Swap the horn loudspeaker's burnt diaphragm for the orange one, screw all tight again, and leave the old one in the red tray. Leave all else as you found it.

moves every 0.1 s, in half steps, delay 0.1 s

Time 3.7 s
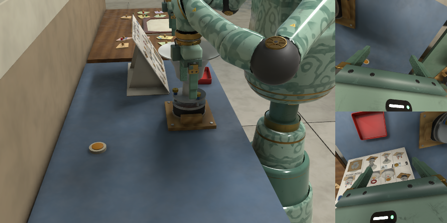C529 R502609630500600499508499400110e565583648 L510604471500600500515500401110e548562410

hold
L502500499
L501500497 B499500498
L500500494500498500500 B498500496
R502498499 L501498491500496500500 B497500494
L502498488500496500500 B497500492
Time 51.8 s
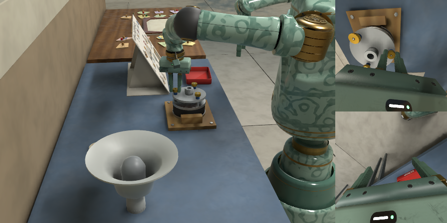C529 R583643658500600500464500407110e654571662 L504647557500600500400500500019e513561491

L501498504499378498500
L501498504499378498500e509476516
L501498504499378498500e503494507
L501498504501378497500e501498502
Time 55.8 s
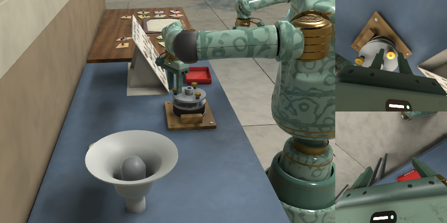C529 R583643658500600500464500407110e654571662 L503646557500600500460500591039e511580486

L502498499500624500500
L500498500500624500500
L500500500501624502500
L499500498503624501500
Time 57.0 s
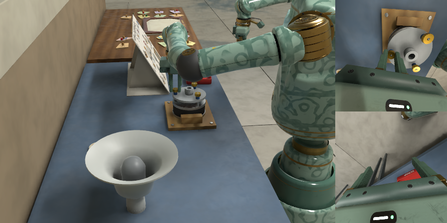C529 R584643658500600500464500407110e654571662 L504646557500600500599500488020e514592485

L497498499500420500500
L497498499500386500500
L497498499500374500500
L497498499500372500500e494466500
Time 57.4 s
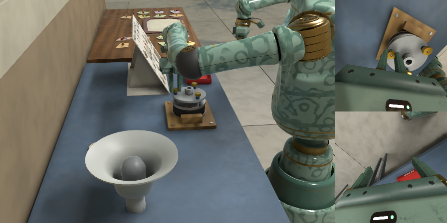C529 R584643658500600500464500407110e654571662 L504646557500600500590500544020e513588485

L497498499499372498500
L497498499499372498500
L497498499500372500500
L497498499498372501500
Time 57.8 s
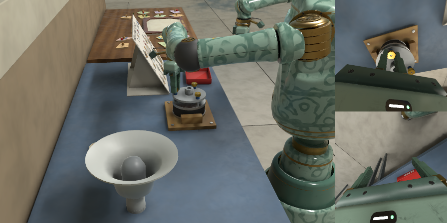C529 R584643658500600500464500407110e654571662 L504646557500600500521500598020e512582485

L497498499498374501500
L497498499499374498500
L497498499499372498500
L497498499497372499500
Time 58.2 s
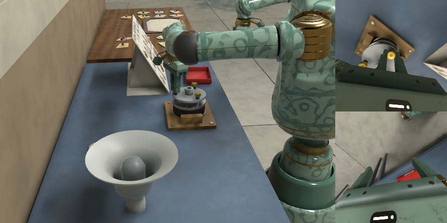C529 R584643658500600500464500407110e654571662 L504646557500600500437500578020e511577486

L497498499497372499500
L497498499498372501500
L499498498500372500500e500460506
L499498498499372498500
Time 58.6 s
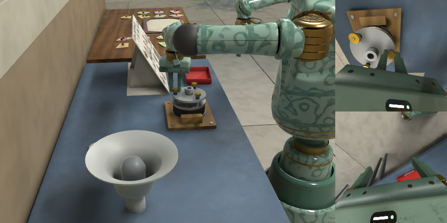C529 R583643658500600500464500407110e654571662 L504646557500600500400500499020e511571487

L499498498499374498500
L499498498499374498500
L499498498499374498500
L499498498499374498500
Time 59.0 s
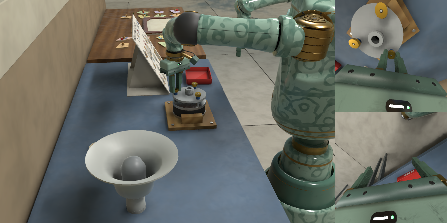C529 R583643658500600500464500407110e654571662 L504646557500600500439500421020e512564489

L499498498499374498500
L500498500499374498500
L500498500499376498500e511462522
L500498500500376500500
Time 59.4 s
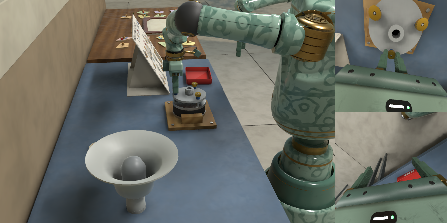C529 R583643658500600500464500407110e654571662 L503646557500600500525500403020e514558493

L500498500500376500500
L500498500499380498500
Re500500500 L503500501499386498500e529448545
L503500501499406498500e547432569
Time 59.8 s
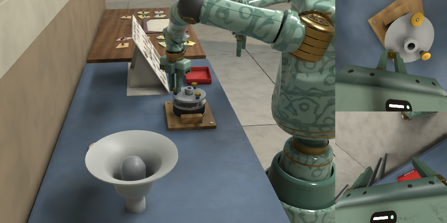C529 R583643658500600500464500407110e654571662 L503646557500600501590500457020e517549498

L501498502498448501500
L501498502498484501500
hold
hold
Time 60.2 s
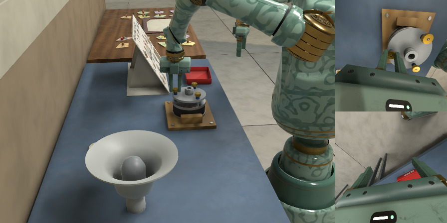C529 R583643658500600500464500407110e654571662 L503646557500600500599500489020e522543505

L501498502500502500519
hold
hold
hold
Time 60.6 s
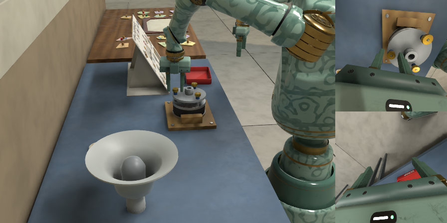C529 R583643658500600500464500407110e654571662 L503646557500600500599500489038e522543505

L502500499500520500500
L502500499500566500500e473532465
L499500498500604500500
L497500497501620502500e465558449
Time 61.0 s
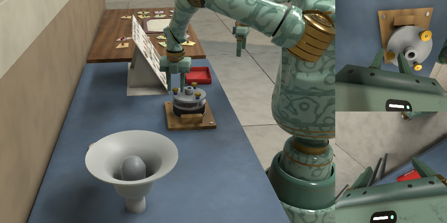C529 R584643658500600500464500407110e654572662 L504646557500600500591500459038e518548500

L499498498501624502500
L501498497501624502500
L499498498501624502500
L499500498500624500500
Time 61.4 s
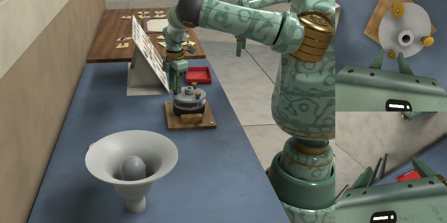C529 R583643658500600500464500407110e654571662 L503646557500600500525500403038e513558492

L500500500500624500500
L500500500500624500500
L502500499500624500500
L502500499501624502500
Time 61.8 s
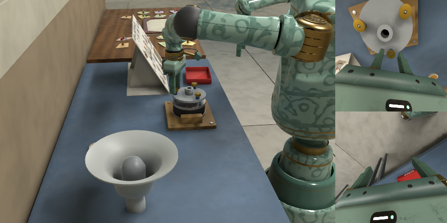C529 R583643658500600500464500407110e654572662 L503646557500600500440500420038e512566489

L502500499501624502500
L500500500500624500500
L500500500500624500500e500524494
L500500500500624500500
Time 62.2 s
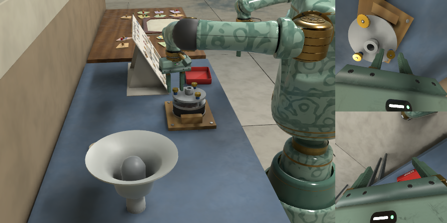C529 R583643658500600500464500407110e654571662 L503646557500600500400500497038e511572487

L501498497501624502500
L501500497501624502500
L500500500500624500500
L500500500500624500500
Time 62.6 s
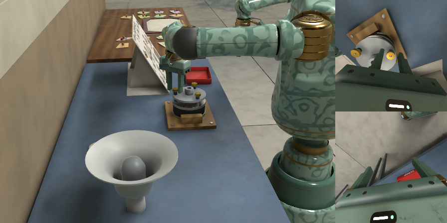C529 R583643658500600500464500407110e654572662 L504646557500600500435500576038e511578486

L500500500501624502500
L502500499503624501500
L502498499500624500500
L500498500500624500500e504518499
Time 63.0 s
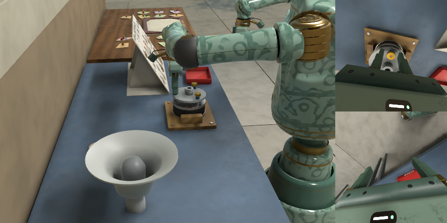C529 R583643658500600500464500407110e654571662 L504646557500600500519500598038e512584485

L500500500500624500500
L500500500501624502500
L502500499501624502500
L502500499502624499500
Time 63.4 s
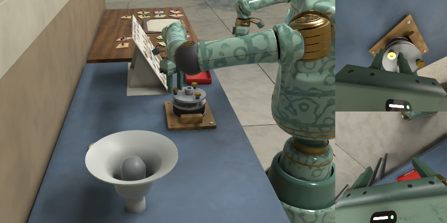C529 R583643658500600500464500407110e654571662 L503646557499600500588501547038e513589485

L502500499500606500462
L500500500500560500500
hold
hold
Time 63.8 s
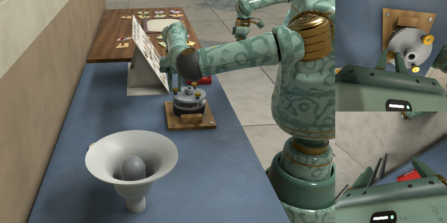C529 R584643658500600500464500407110e654571662 L504646557500600500599500488020e514592485

L497500499500480500500
L497498499500434500500
L497498499500394500500
L497498499500376500500
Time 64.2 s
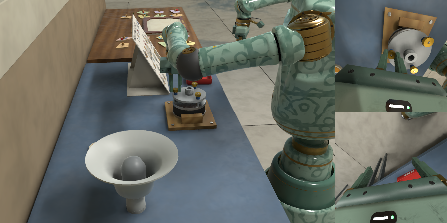C529 R584643658500600500464500407110e654571662 L504646557500600500598500517019e513589485

L497498499500374500500
L497498499500372500500
L497498499499372498500
L497498499499372498500
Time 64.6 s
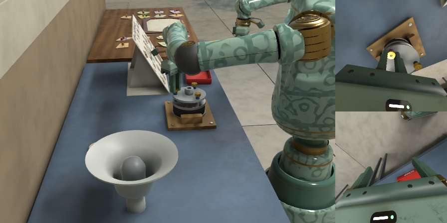C529 R584643658500600500464500407110e654571662 L504646557500600500549500587019e512585485

L497498499499372498500
L497498499498372501500e497464503
L497498497498372501500
L497498497497372499500
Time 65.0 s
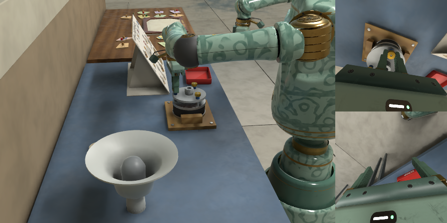C529 R583643658500600500464500407110e654571662 L504646557500600500462500593020e511579486

L497498497497372499500
L497498497499372498500
L497498499499372498500
L499498496497372499500
